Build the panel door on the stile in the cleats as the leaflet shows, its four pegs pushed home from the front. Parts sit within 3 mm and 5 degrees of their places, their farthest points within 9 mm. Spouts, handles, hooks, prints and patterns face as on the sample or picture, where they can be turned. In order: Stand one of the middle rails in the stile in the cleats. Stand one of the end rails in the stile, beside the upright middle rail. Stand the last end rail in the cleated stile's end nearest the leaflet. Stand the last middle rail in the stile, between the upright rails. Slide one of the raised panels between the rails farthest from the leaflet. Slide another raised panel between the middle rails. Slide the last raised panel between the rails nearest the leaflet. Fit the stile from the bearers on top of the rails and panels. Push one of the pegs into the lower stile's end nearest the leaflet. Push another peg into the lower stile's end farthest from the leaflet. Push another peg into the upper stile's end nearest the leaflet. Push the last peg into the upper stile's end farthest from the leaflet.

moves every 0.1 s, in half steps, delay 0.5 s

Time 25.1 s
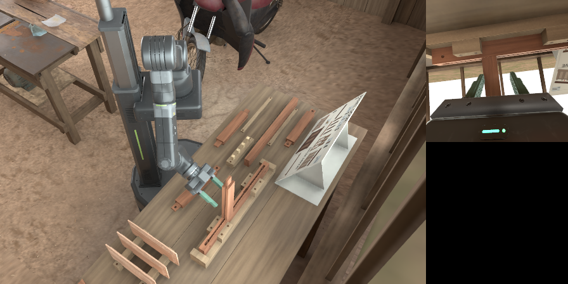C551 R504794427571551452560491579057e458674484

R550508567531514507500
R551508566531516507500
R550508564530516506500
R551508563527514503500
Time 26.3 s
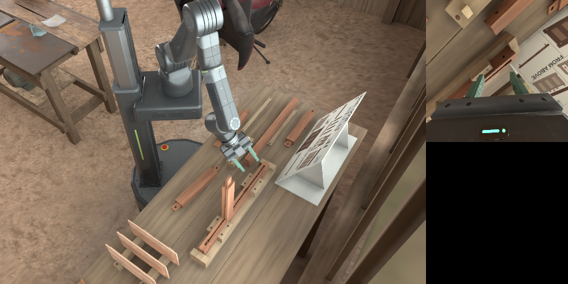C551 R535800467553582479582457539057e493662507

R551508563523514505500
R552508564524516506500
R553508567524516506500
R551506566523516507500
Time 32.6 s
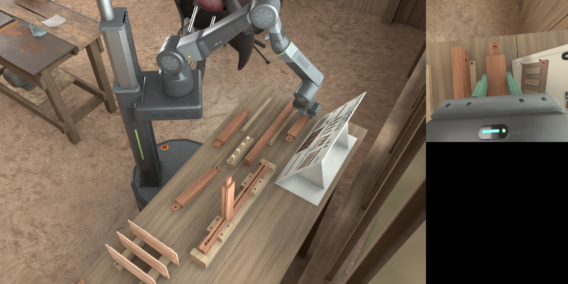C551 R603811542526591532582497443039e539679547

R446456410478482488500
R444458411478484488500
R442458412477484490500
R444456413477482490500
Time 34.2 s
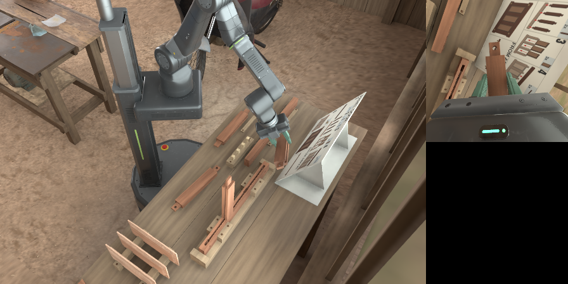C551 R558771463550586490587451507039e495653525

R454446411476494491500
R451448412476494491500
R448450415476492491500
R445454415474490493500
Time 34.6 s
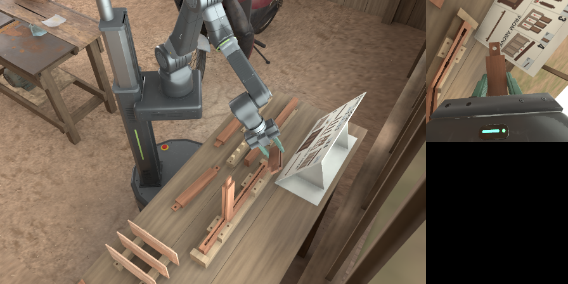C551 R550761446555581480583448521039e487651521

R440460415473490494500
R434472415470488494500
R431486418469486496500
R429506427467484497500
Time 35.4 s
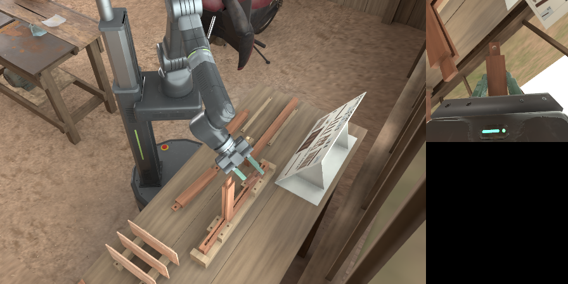C551 R526743407567563461572454551039e472656507

R441576476471488506500
R443584483471490506500
R446590488472492507500
R452588494475494507500
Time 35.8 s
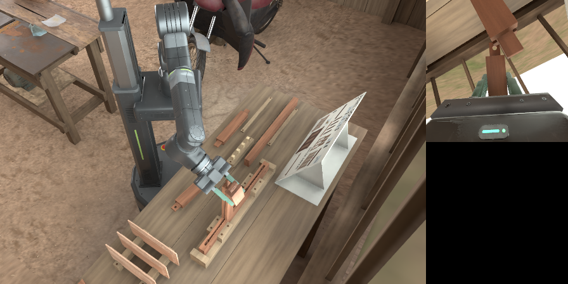C551 R511750394573553456565468569039e464664495

R462580497480496507500
R473564503486498503500
R486544503492498503500
R494524503
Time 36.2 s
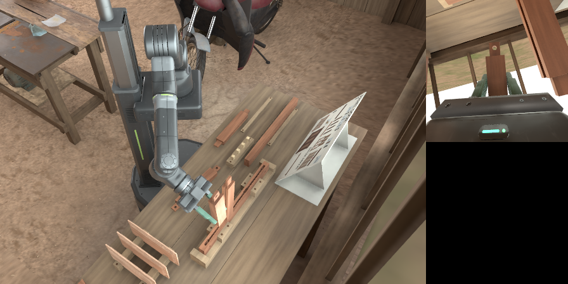C551 R498768389575546451560486579039e456675483

R499512501499500501500
hold
R500500503
hold
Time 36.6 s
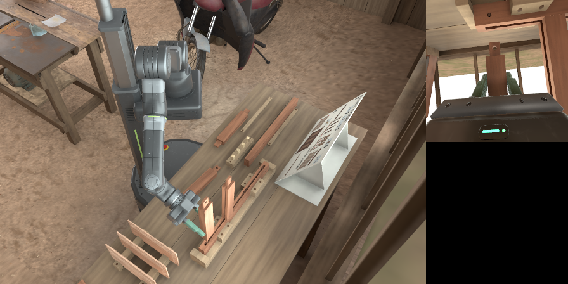C551 R491784388574542448558498581039e451685477

hold
hold
hold
hold
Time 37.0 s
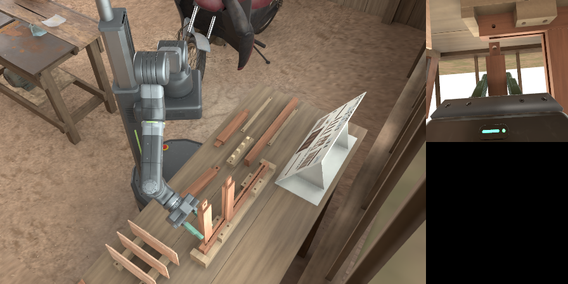C551 R490787388574542448558500582039e451686476

R504498504
hold
R503498503
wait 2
R501508501
R501516501
R501518501
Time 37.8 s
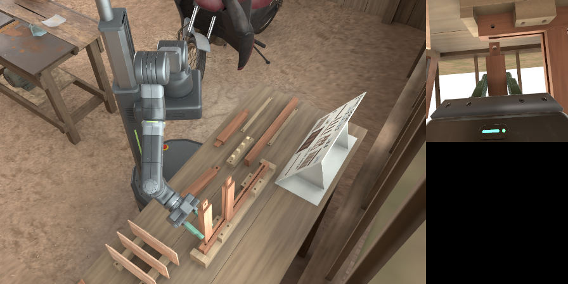C551 R491786388574542448558500582039e451686476

R501514501
R501514501
R501520501500500503500
R501524501
R501528501
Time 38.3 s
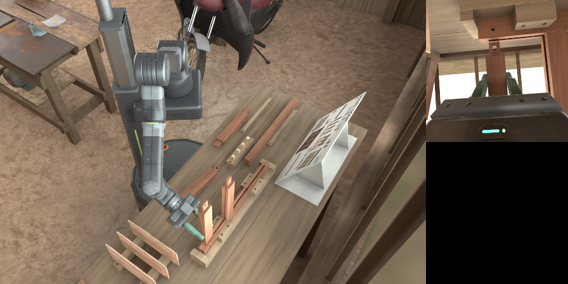C551 R491789388574542448558500582039e451688475

R501530501
R501528501
R501528501
R501530501
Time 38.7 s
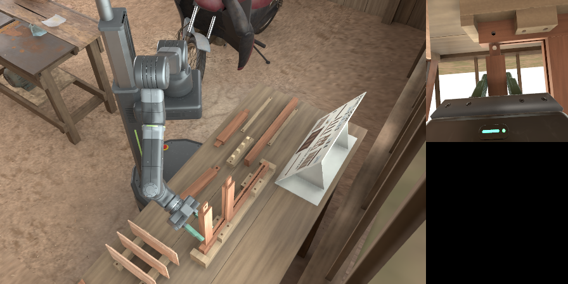C551 R491791388574542448558500582039e451690474

R501530501502500504500
R501526501
R501520501
hold
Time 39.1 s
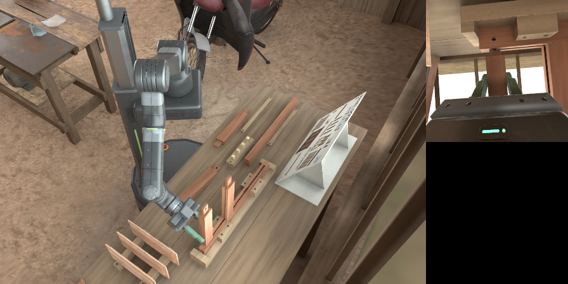C551 R491794388574542448557500582039e451692472

R501510501
R501506501501502501500
R501504501500502500500
R501502501
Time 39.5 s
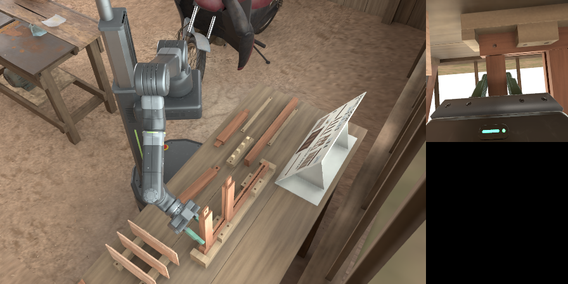C551 R491797388574542448557500582039e451694471

hold
hold
hold
hold
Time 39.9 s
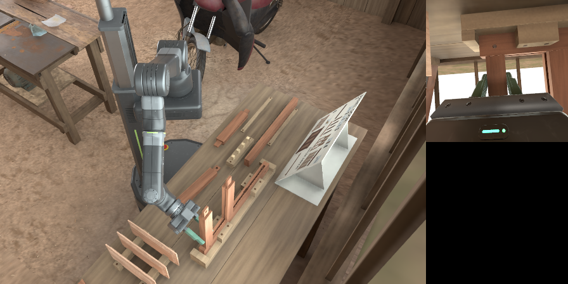C551 R491797388574542448557500582039e450694471

R501502501499500499500
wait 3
R501502501499500501518
hold
hold
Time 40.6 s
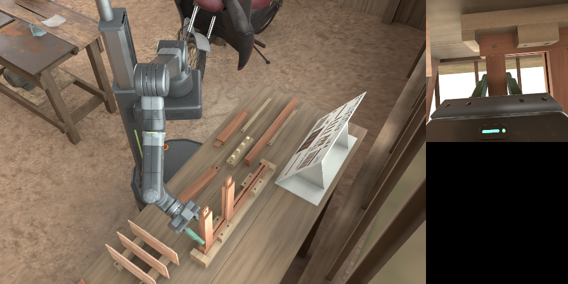C551 R491797388575541448557500582039e450694471

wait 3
R492494509
R475484521
R462478536504504501500
R458478546513506501500
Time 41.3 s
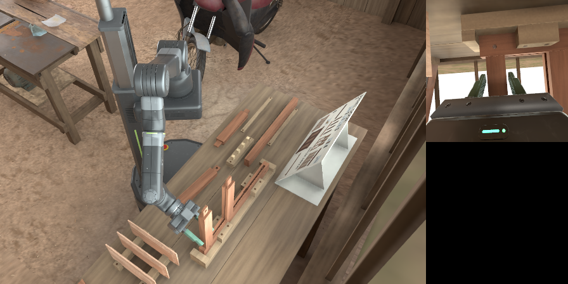C551 R491798388574541448557500582057e450694471

R468486550523510502500
R484498547529514504500
R499506543531516504500
R503510538534518504500
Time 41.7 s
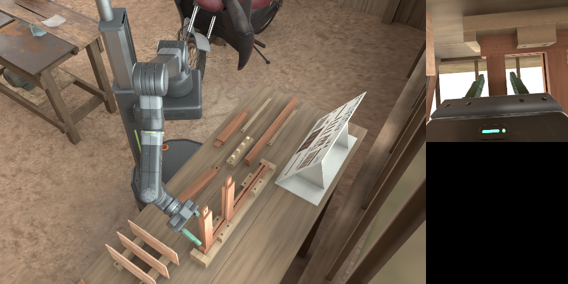C551 R486795392574542447558500581057e448690474

R503512538534520504500
R505510539531520504500
R506510541530520503500
R505510542530520503500
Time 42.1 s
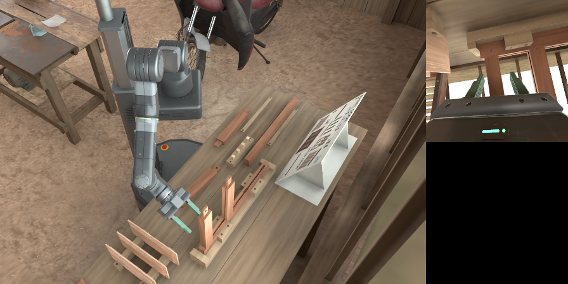C551 R481794400569552449565488575057e448681479

R505508542531520501500
R503508544533520503500
R503510547533520503500
R504510547531520501500
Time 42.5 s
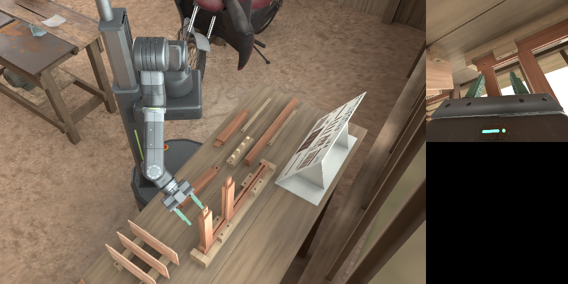C551 R482796408560565454575473560057e453676483

R505510548531522501500
R503510547533522503500
R505510548531520504500
R504512549531520504500
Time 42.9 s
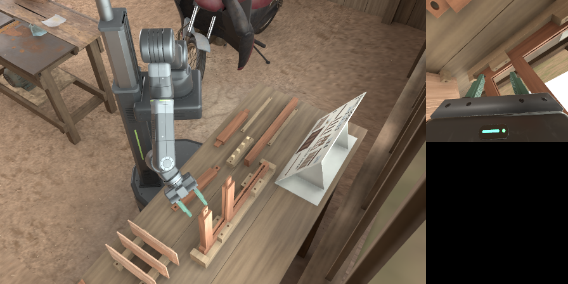C551 R482798417553576462583462541057e458671487

R505512551531522504500
R505510548530522506500
R506510546529522507500
R506510546529522507500
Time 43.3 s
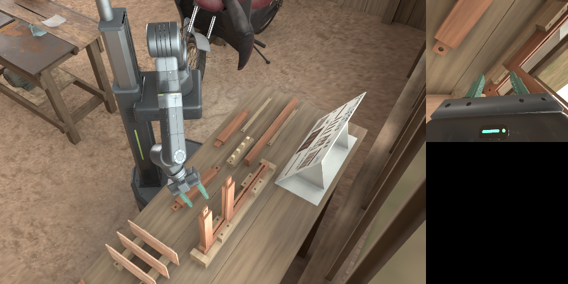C551 R483801427547584473588457517057e463669489

R508508548530522506500
R508506548530524506500
R506506546529524507500
R509506546529522507500
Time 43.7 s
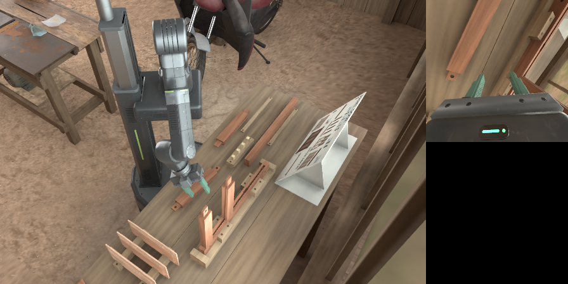C551 R484803437540591486591459493057e467668491

R508504548529522507500
R506504546529522507500
R506504546530522509500
R508506545530522509500
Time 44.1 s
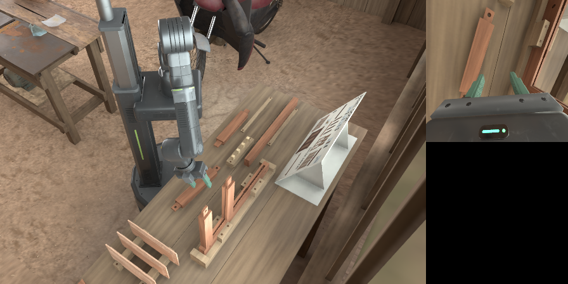C551 R485805447535594500589467469057e471668492

R508510542529520507500
R506518538524516506500
R506522529519512506500
R505522518512508505500
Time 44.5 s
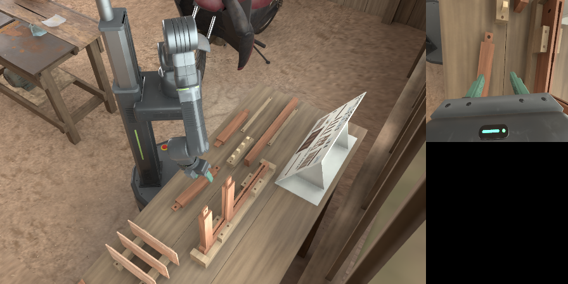C551 R487807458530594517583483447057e474669492

R500518508504504501500
R500512503
R499506501500500500500
hold
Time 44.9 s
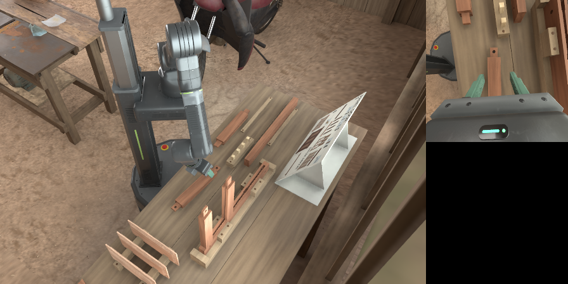C551 R488810465528591529577496436057e476672489

hold
hold
hold
hold
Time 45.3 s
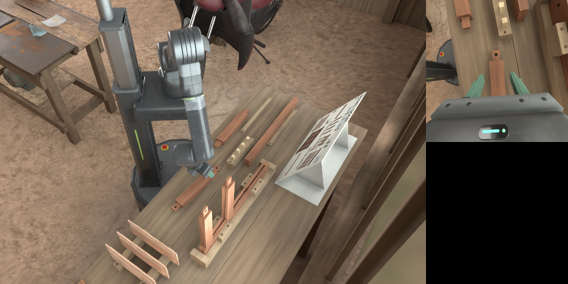C551 R489813466528591531575500434057e477675487

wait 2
R499518501
R499536501
R501546501
R501544501500502500500
R501534501
R500522503
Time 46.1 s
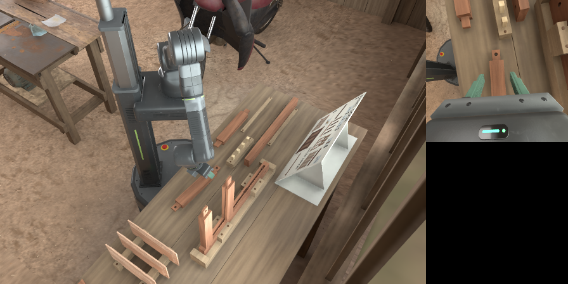C551 R489815466528591531575500434057e477676486

R500512503
R500506500
R500502500
hold
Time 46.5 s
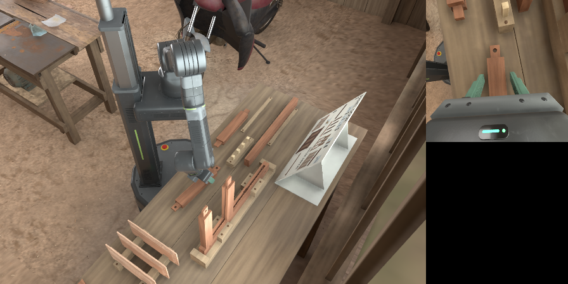C551 R489824466528591532574500433057e478683481

hold
R500498503500500500460
R500498503500500500460
R500500503500500500460
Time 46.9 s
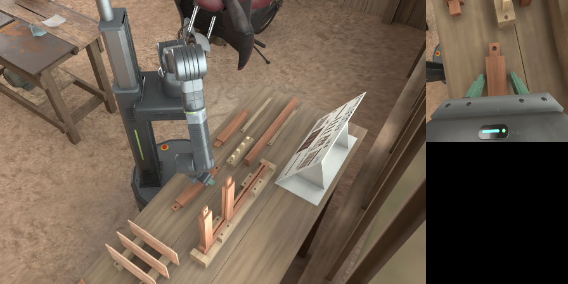C551 R489826466528591531574500433057e479685480

R500500500500500500460
R500500500500500500490
R500500500500500500490
R500488503500500500490
R500468503
R501448501497498500500
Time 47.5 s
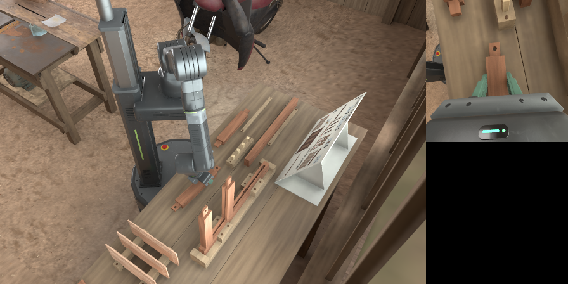C551 R489826466528591532574500433039e479685480

R503436503496496502500
R511440502490492502500
R521452500480484504500
R530464500473478505500
R534474498469476504500
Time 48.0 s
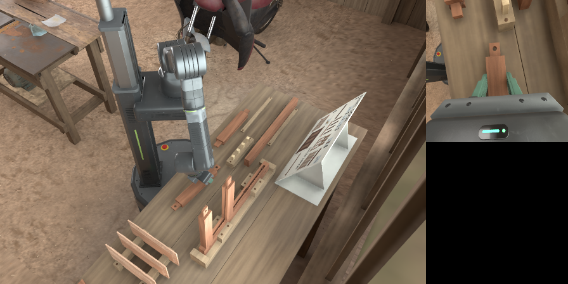C551 R489821466528591532574500433039e478680483

R534480498470476503500
R531482499470476503500
R531484499469476501500
R531482499469476501500
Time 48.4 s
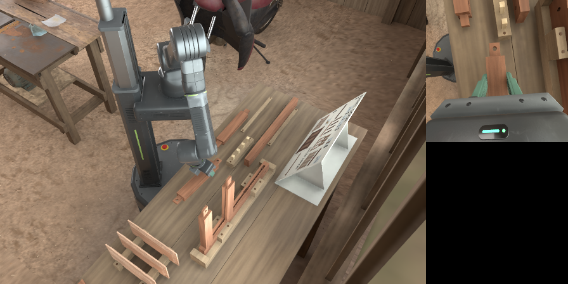C551 R492810466524594524580495440039e481669493

R532482497470476500500
R534480498470476500500
R533480500469476499500
R533480500470476497500
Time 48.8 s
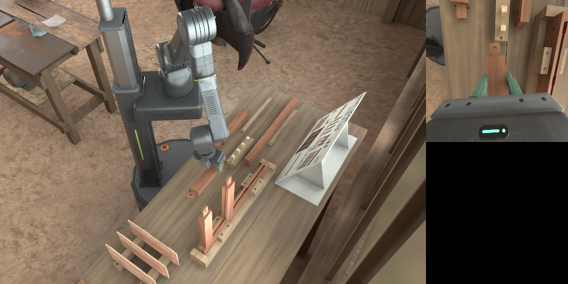C551 R499806466519598507590486458039e487663502

R534480501470476497500
R537480501469476496500
R537480504469476496500
R537482504470476497500
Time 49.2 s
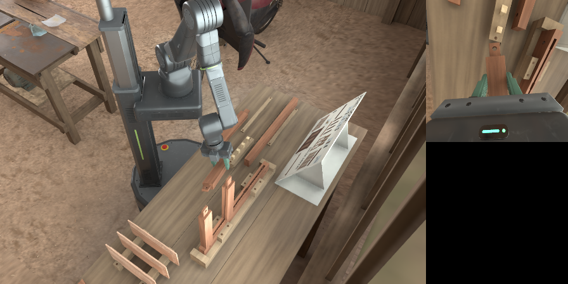C551 R506802465519597488595479479039e491659510

R540482504471476496500
R541482505470478494500
R540482507469478496500
R538482505469476496500
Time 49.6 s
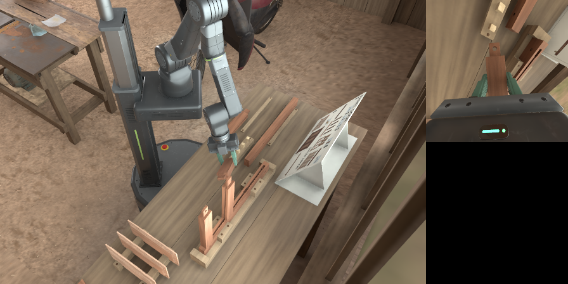C551 R514799465525592471597474502039e495657516

R537480504470476494500
R536480503470476494500
R534478501470476497500
R535476500470474497500
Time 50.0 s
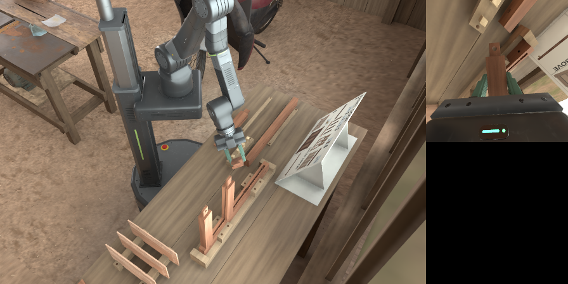C551 R523795466534583456593474524039e500657519

R533476500471474496500
R533478500473474494500
R534478501473474494500
R534480504474472493500
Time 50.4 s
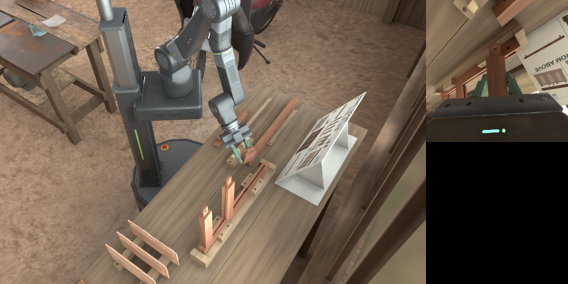C551 R531791466545571446586480546039e504660520

R533484506477474493500
R529492507477476493500
R523502507483482495500
R515510508490488496500
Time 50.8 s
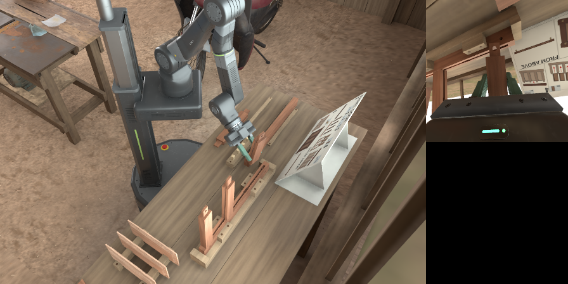C551 R538787465558558443575489565039e507662518

R507510504496492496500
R501508501
R499504501
hold
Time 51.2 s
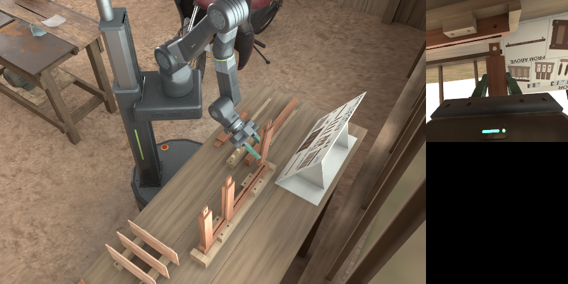C551 R545784467571545446561499579039e511668514

hold
hold
R499508501
R499516501
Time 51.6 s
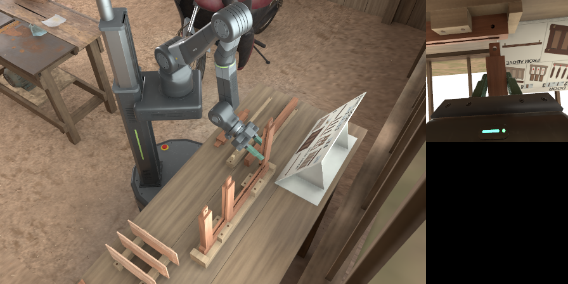C551 R547787467574543448557500582039e513671511

R499518501
R499514501
R499514501500500503500
R499522501
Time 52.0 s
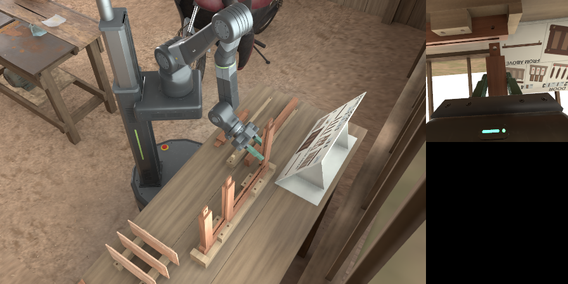C551 R547788467574543448558500582039e513672511

R499524501
R499526501
R499526501
R499526501
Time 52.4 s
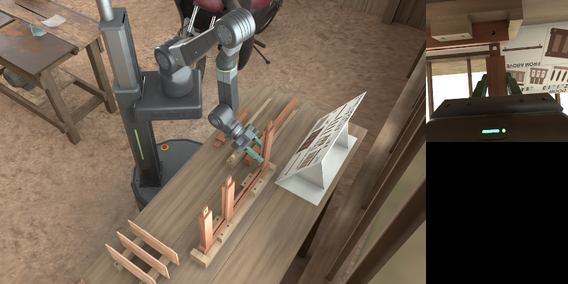C551 R547791467574542448558500582039e515675509

R499524501
R499524501
R499524501
R499524501
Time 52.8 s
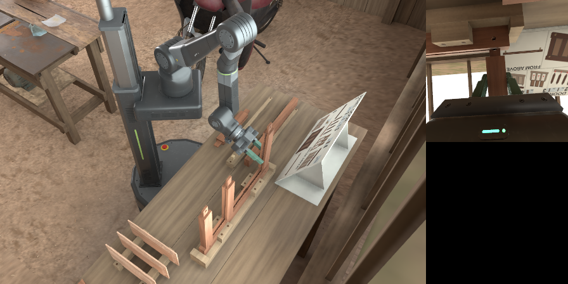C551 R547794467574542448557500582039e517679507

hold
R499514501503500506500
R499510501
R499506501503500503500
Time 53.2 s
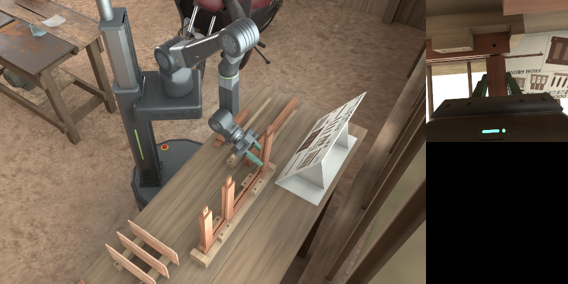C551 R547797467574542448557500582039e519682505

R499504501501500501500
R499502501
hold
hold
